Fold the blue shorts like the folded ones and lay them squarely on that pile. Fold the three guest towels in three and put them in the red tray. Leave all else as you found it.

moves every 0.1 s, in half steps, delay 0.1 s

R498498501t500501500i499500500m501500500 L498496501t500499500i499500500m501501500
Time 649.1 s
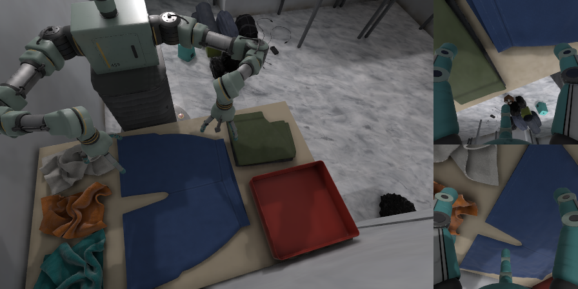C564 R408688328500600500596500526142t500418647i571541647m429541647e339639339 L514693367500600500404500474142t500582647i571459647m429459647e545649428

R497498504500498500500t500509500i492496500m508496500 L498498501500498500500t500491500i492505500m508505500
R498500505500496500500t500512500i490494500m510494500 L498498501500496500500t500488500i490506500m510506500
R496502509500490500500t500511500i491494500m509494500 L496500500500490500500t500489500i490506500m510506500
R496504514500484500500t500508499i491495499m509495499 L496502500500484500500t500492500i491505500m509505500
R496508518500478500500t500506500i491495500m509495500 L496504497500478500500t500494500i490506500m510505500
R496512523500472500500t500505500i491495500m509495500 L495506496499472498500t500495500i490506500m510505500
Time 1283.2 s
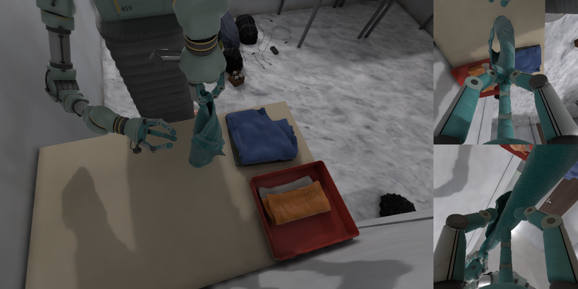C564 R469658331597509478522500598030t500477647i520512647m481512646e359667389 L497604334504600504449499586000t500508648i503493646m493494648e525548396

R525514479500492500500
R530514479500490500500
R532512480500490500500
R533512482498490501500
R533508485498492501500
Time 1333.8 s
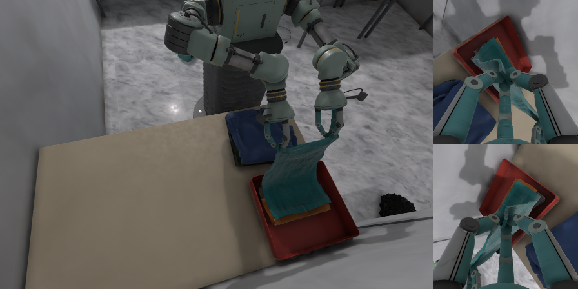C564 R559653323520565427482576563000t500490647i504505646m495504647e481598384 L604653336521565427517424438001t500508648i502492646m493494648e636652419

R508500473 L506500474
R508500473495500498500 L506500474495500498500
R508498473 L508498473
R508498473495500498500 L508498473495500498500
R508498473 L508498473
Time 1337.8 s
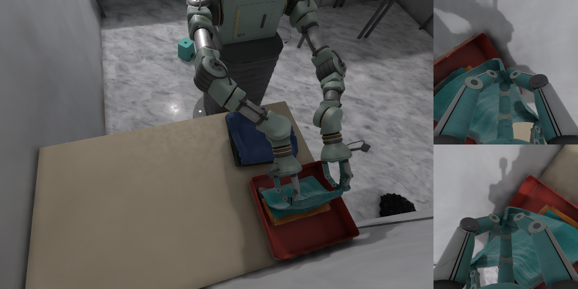C564 R570673285524544414488590542000t500490647i504505646m495504647e500629377 L615673297524543413512410459001t500508648i502492646m493494648e625657415

R505520484 L503520485497500499500
R503520485496500500500 L505520484495500498500
R506520485496500500500 L505520484
R506520485 L505522484
R504520486496500497500 L504518486497500499500
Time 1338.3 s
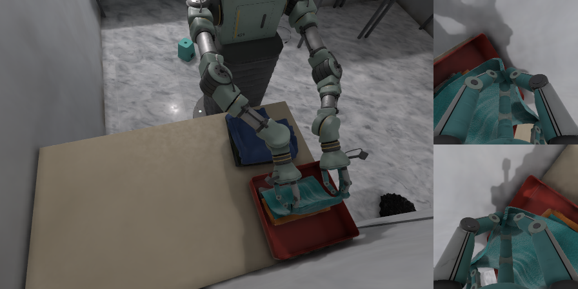C564 R572679280525542413488591540000t500490647i504505646m495504647e505635378 L616678292524541412511409461001t500508648i502492646m493494648e621658413

R501518490 L504516491497500499500
R501516493497500499500 L502512495497500499500
R500508496 L501508497497500499500
R500504500 L500506500
hold
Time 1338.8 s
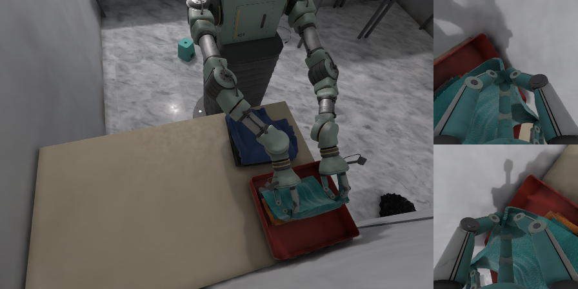C564 R573683277525540412489591539000t500490647i504505646m495504647e510641379 L617682289525539411511408462001t500508648i502492646m493494648e616658412

hold
L498496505
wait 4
L499496507
L500496509
hold
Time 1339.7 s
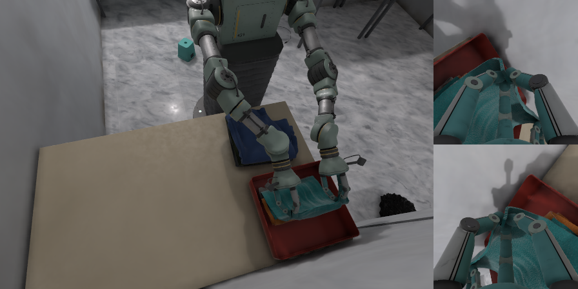C564 R573683277525540412489592539000t500490647i504505646m495504647e510642379 L617682289524539411510408463001t500508648i502492646m493494648e615657412

R498496508
hold
hold
R498496505
hold
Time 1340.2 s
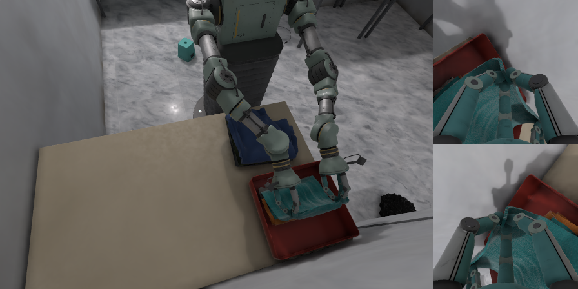C564 R573683277525540412489592539000t500490647i504505646m495504647e510641379 L617682289525539411511408463001t500508648i502492646m493494648e616658412

hold
R498498508 L498498508
R497500511 L497500511503500501500
R494500515503500501500 L497502515505500502500
R493502517505500502500 L494502519505500502500
R493504520507500501500 L494506522508500502500
R492508523508500502500 L495508523510500501500
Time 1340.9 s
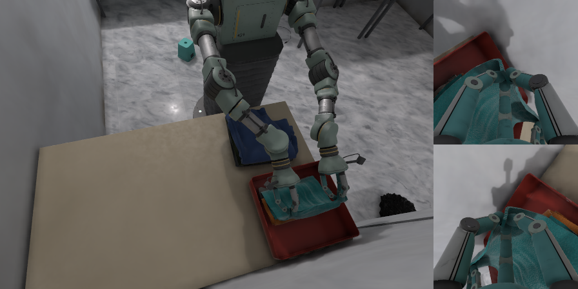C564 R572683279525542413489591540000t500490647i504505646m495504647e508641378 L617683291524541412511409460001t500508648i502492646m493494648e617659412

R493508524508500502500 L496508525511500503500
R493508524509500504500 L494508526511500503500
R494508526509500504500 L494510526511500503500
R493508524511500503500 L493510524513500502500
R493510524513500502500 L493510524514500504500
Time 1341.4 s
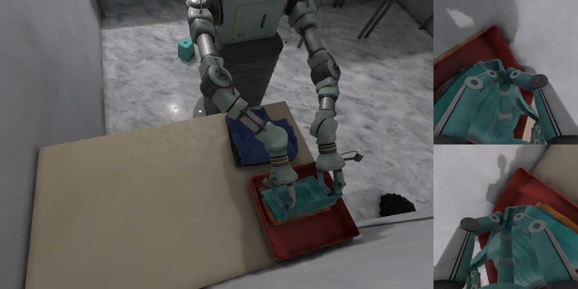C564 R571686283524548415487588546000t500490647i504505646m495504647e505638378 L616686296523548416513412453001t500508648i502492646m493494648e621660414

R493512524515500503500 L492510523514500504500
R493512524516500505500 L493510524515500506500
R493510524515500506500 L493510524516500505500
R492510523515500506500 L493510524516500505500
R492510523514500504500e510494501 L494510522515500503500e492494498
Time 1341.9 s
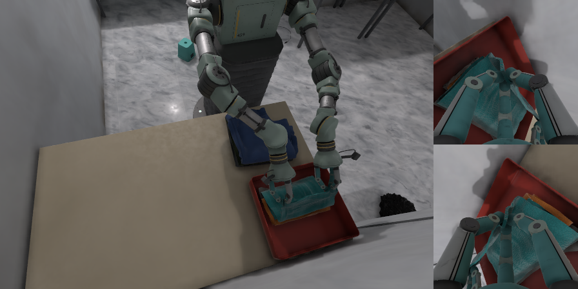C564 R570690288522557421484582555000t500490647i504505646m495504647e503636377 L614690300522558422516419444001t500508648i502492646m493494648e622661414

R494512522515500503500 L494512522514500504500e489500497
R495512523515500503500 L494512522514500504500
R495514523514500504500 L494512522514500504500
R495514523514500504500 L494512522514500504500
R494514522514500504500 L494514522514500504500
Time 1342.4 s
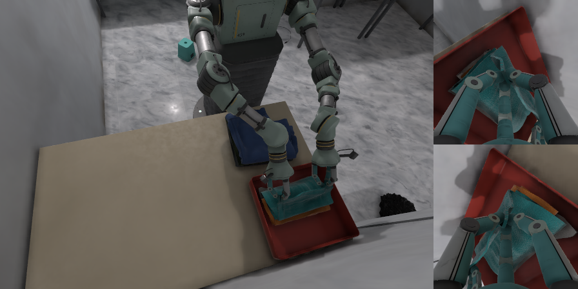C564 R568693292520566428482575564000t500490647i504505646m495504647e503634377 L613693305520567428518426435001t500508648i502492646m493494648e621661414

R493512520514500504500 L494514522514500504500
R493514520514500504500 L494514522514500504500
R494514522514500504500 L495514521514500504500
R495514521514500504500 L495514521515500503500
R495514521514500504500 L495514521515500503500
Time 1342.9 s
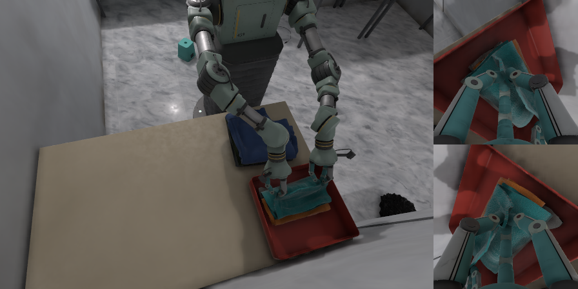C564 R567697296518574436480567571000t500490647i504505646m495504647e503634377 L612697309518575436520434428001t500508648i502492646m493494648e621661414

R496516518514500504500 L494514519514500504500
R495514516514500504500 L496514518512500505500
R494512515511500503500 L497512515511500503500
R495508512508500502500 L498508513508500502500
R496506509505500502500 L498504508505500502500
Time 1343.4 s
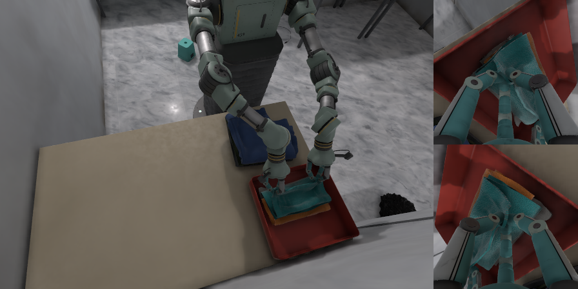C564 R566701299516581443478559578000t500490647i504505646m495504647e504635377 L611701312515581444522442422001t500508648i502492646m493494648e619661414

hold
L498498505
R498498505
hold
hold
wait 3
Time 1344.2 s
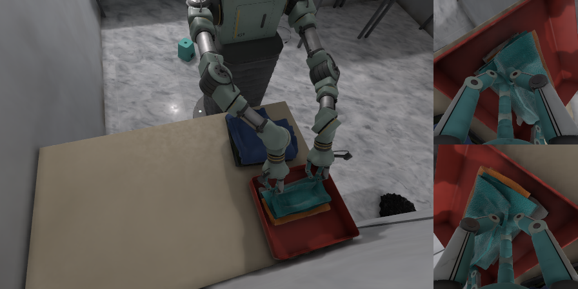C564 R566703300516582445478557579000t500490647i504505646m495504647e505635378 L611702313515583446522444420001t500508648i502492646m493494648e619660413

R499496503
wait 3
R498498505 L498498505
R496498509501500502500 L499498507
R495498512 L500500512
R493498513 L499500514
R495498512 L499500514
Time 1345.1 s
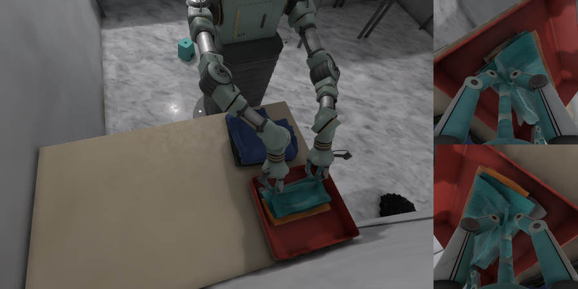C564 R566703301515583446477556580000t500490647i504505646m495504647e504635377 L611703314515583446522444420001t500508648i502492646m493494648e619661414

R495498512 L500500512
L499498507502500499500
hold
L498496505
hold
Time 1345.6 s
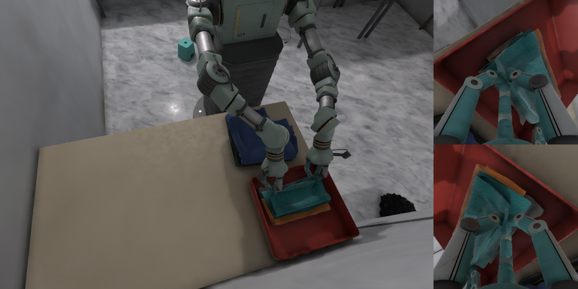C564 R565703302515583446477556580000t500490647i504505646m495504647e503634377 L610703315515583447522445420001t500508648i502492646m493494648e620662414

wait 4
Ri470480472 Li472521473
Rt500520487i478484481m524485479 Lt500479486i480516481m526517478
Rt500503496i497496494m504497493 Lt500498495i499505494m506505492
Rt500488499i514505500m487507499 Lt500514498i515495500m489496498
Rt500486500i517507501m484509500 Lt500516499i518493501m486494499
Rt500485501i519508502m483509501 Lt500517500i520493503m485492500
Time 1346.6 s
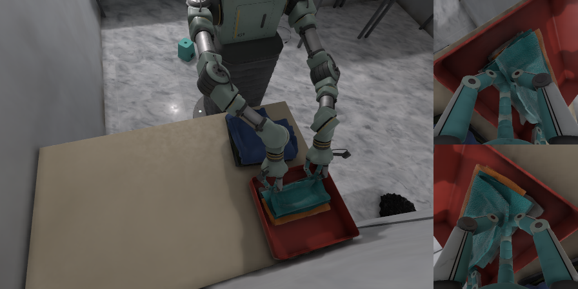C564 R565703302515583446477556580004t500487646i506506645m493505645e503634377 L610703315515583447522445420004t500511646i504493644m491494646e620662415

Rt500493501i510505501m491505501 Lt500508501i510497502m492495501
Rt500499500i503502500m497501500 Lt500501501i504500501
R498498505i499500500m501499500 Li500501500
Lt500498500i499501500m501501500
R498498505t500501500 L498496505
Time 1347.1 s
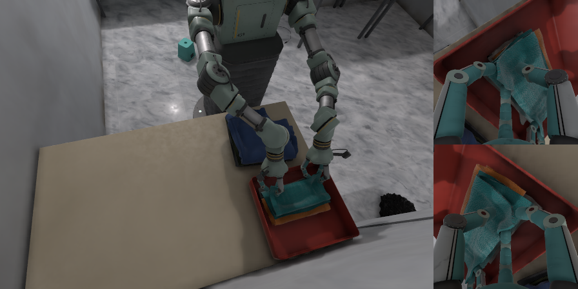C564 R565703302515583446477556580034t500475647i522513647m478512646e503634377 L610703315515583447522445420034t500525647i522487647m478487646e620662415

R498496505502500499500 L498498508498500501500
R498496508
R498496508 L499498510
R498498508
R497498506 L498496508
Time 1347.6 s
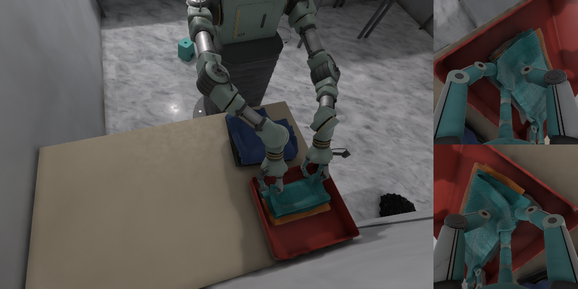C564 R565703303515583447478555580032t500476647i521512647m479512646e502634377 L610703316515583446522444420032t500524647i521488647m479488646e621663415

R498498508
R498498508500502500500 L498498508
hold
R498496505 L499498507
hold
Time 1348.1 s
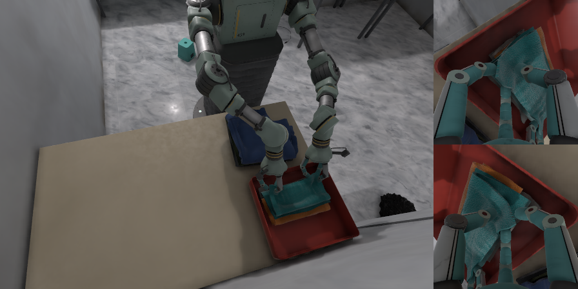C564 R565704304515583447478555580032t500476647i521512647m479512646e502634377 L610704317515583446522444420032t500524647i521488647m479488646e622664416

hold
hold
R498496505 L498494505
R497494506 L498492508
R496492509 L497490511
R495488512 L498488513
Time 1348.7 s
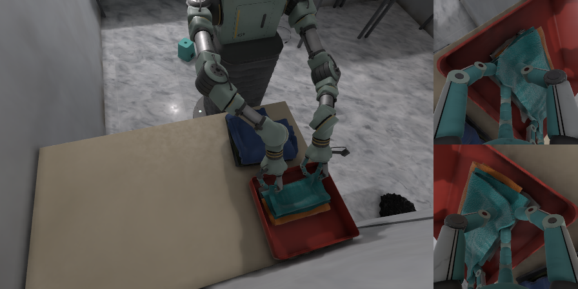C564 R565703304515583447478555580032t500476647i521512647m479512646e501634377 L610703317515583446522444420032t500524647i521488647m479488646e623664416

R497484515498498501500 L496484514
R495480516 L497480515499500498500
R495480516 L495478516
R494478515 L495478516
R494476515 L494476515
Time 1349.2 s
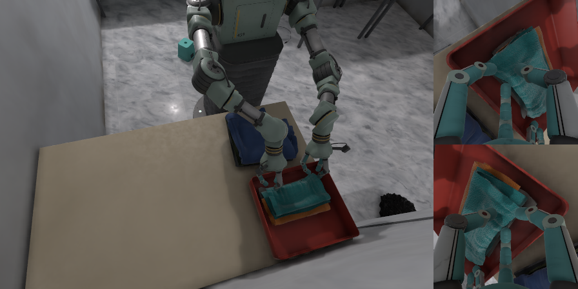C564 R564700307515583446477556580032t500476647i521512647m479512646e499631377 L609700320515583446522444420032t500524647i521488647m479488646e625664417

R494476515 L496474514
R494476515 L498474513503500501500
R495474512502500499500 L498474513
R497472511 L498474513
R497474511503500501500 L498472513
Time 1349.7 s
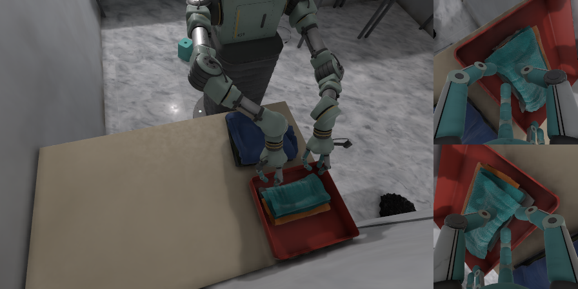C564 R563695309515583446477556580032t500476647i521512647m479512646e496626377 L609695322515583447522445420032t500524647i521488647m479488646e626663417

R497474511 L498472513
R496474509 L499474510
R496476509 L498476508
R497480506 L499480507
R498484505 L499484507
